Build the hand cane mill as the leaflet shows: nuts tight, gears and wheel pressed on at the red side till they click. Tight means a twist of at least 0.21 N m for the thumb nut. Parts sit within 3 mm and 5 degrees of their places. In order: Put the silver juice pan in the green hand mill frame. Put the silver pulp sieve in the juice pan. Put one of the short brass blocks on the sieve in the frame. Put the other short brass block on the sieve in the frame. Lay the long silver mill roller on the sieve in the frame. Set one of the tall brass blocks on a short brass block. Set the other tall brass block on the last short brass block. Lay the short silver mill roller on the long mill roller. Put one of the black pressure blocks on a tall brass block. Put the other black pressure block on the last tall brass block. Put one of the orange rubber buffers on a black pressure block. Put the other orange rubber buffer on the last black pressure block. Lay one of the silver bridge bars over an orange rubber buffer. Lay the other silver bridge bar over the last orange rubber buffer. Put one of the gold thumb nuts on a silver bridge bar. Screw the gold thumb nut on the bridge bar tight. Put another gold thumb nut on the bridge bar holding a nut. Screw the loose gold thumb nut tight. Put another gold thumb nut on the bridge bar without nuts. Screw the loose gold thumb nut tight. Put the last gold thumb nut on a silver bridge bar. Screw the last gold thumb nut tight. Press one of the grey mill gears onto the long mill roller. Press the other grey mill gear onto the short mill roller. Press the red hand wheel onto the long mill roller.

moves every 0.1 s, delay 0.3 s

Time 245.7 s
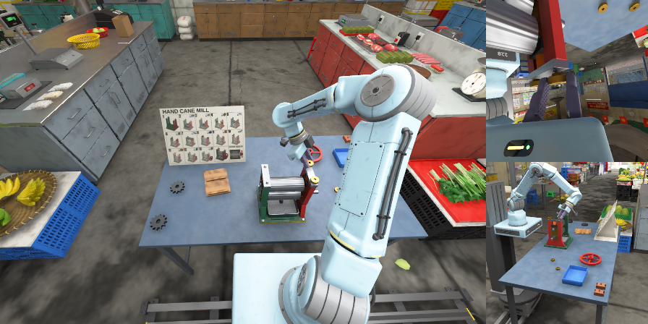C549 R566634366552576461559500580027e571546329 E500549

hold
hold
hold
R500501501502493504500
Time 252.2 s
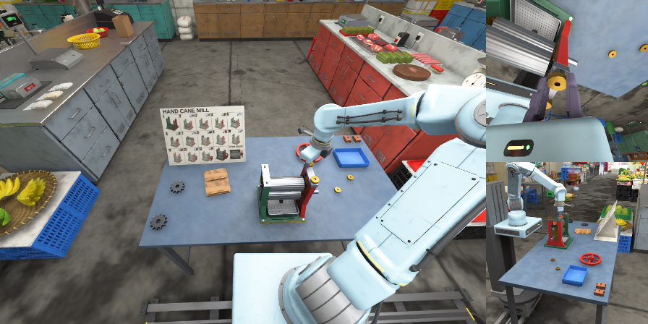C549 R567635365499600500584501554027e599542303 E500549

R500500493500553499500e473486497
R499500493500551499500e480490497
R498500494499550499500e489494498
R497500494499549499500e495497498
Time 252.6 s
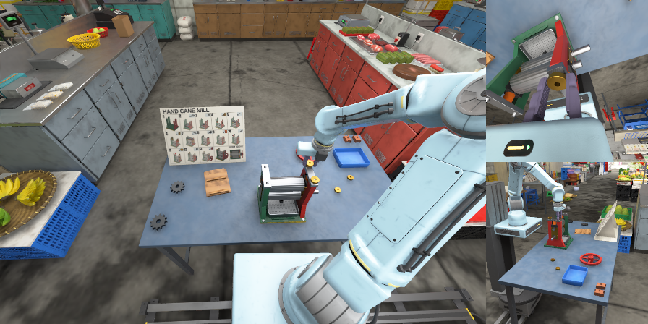C549 R568635363499600501597501475027e586534301 E500549

R496500495500548499500e496498498
R496500496499547499500e497498499
R496500497499545499500e497499500
R496500498500541499500e497499500
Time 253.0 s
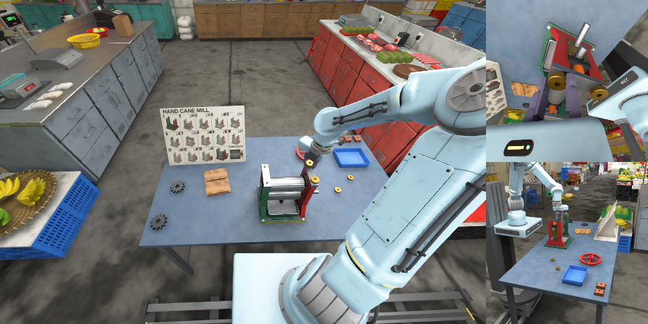C549 R566635361499600501554501416027e581531300 E500549

R497500498499528499500e498499500
R499499498499512499500
hold
hold
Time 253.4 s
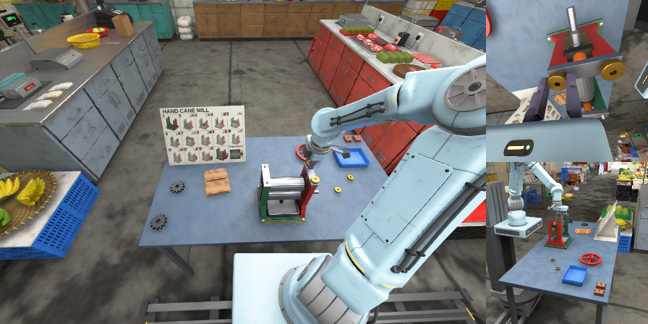C549 R564635360500600501493501400027e579530300 E500549

R501500498499499500514
R501500498499499500513
hold
hold
